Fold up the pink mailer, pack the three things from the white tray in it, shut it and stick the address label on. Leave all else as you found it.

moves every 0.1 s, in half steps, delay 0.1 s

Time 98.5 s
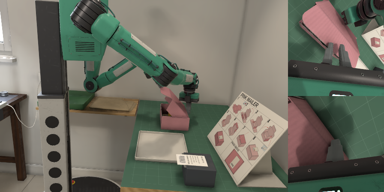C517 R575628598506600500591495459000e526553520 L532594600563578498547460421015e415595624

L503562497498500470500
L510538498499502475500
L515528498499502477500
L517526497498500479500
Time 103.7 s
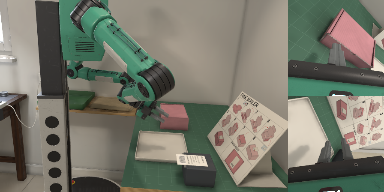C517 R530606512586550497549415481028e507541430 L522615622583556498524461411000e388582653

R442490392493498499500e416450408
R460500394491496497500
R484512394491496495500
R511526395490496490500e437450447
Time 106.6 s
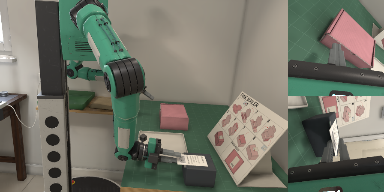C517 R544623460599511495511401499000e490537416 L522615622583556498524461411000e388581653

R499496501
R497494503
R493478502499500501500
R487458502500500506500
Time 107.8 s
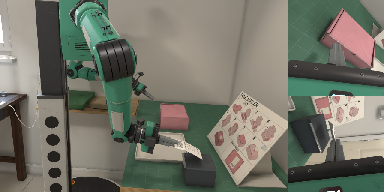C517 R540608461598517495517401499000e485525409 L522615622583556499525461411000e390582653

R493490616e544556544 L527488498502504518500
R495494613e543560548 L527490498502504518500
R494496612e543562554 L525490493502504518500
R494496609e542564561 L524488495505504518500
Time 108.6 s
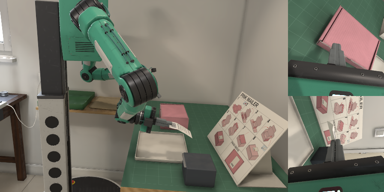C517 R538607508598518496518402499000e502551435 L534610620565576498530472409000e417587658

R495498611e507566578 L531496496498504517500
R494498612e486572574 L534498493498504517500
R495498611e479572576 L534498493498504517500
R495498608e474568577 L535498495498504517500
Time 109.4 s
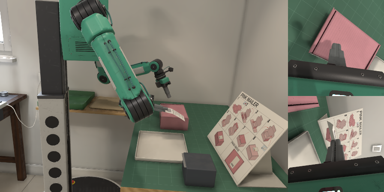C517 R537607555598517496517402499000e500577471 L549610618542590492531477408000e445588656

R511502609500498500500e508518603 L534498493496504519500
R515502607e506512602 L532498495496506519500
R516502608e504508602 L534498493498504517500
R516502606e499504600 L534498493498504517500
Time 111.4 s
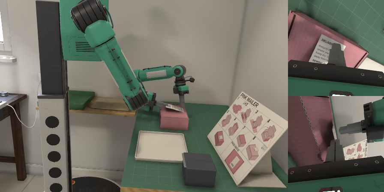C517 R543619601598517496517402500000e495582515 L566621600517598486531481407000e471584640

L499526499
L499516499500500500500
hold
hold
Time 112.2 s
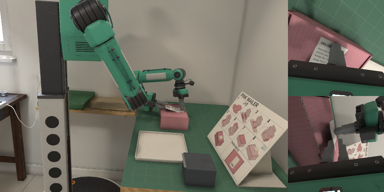C517 R542618601598518496518402499012e493583515 L566624600517598486531481407000e470584639

R425518501500500506500e470512505
R465544500500500514488
R501550499500500514500
R520538496500500511500 L496510499
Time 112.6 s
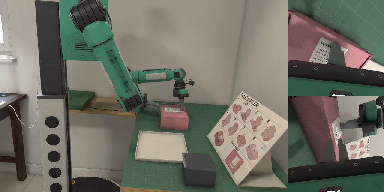C517 R530625602597525497525403499000e488585515 L566624600517597486531481407000e470584639

R518520498 L476510499
R507506498500500503500 L456512500
L439514501
L434514501
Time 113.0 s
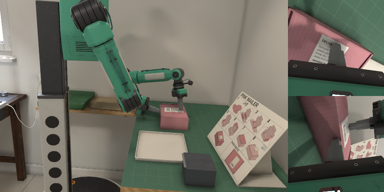C517 R532628602596527497527404499000e488585516 L562624600519597486530480407000e465586641

L434514501
L436514501
R506498497 L436514501
L439514501
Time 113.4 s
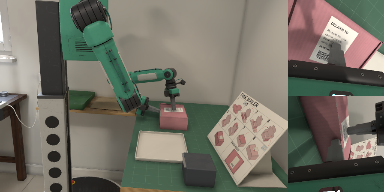C517 R531628602596528497527404499000e488585515 L551624600519597486530480407000e455589644

L456514500
hold
hold
hold
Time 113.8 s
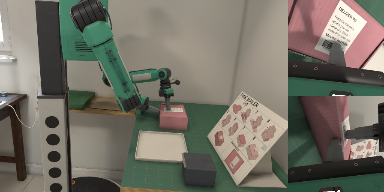C517 R531628602596528497528404499000e488585515 L545625600519597486530480407000e451590645

R470482480500500503510 L487476502500500506510
R436462460500500508522 L486444509502500504515
R433444437502500510500 L490424529
R451438424500502508528e482514417 L487428543500500500535
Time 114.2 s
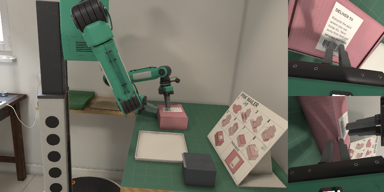C517 R523623597595532497532405499022e487587506 L544617602517597486531481407015e452589647

R460434416500502508500e452522408 L488432551
R463438422500502506500e432524412 L488438551
R477458448500502503500e451514446 L490460531
Re480506481
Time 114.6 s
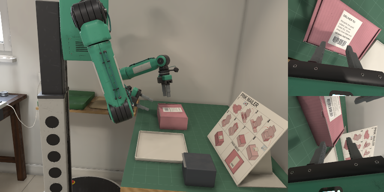C517 R515611581592538497538407498050e476591490 L541604613518597486531481407050e452587653

R500496497 L500500500
hold
hold
hold
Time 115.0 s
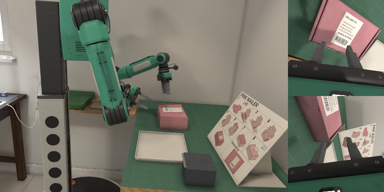C517 R515610580593538496538407498050e476591490 L541603613517597486531481407050e453587653

R496498496 L496496496
hold
hold
hold
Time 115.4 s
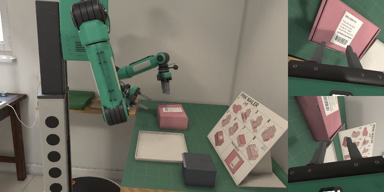C517 R515610580593538496538407498050e476591489 L541603613517597486531481407050e453587653

hold
hold
R497498497
hold
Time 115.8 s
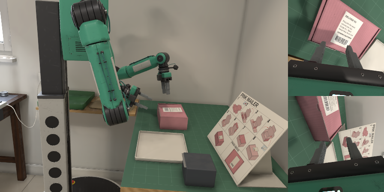C517 R515610580593538496538407498050e476591489 L541603613517597486531481407050e453587653

hold
hold
hold
hold
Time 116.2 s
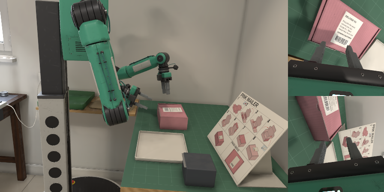C517 R515610579593538496538407498050e476591489 L541603613517597486531481407050e453587653

done
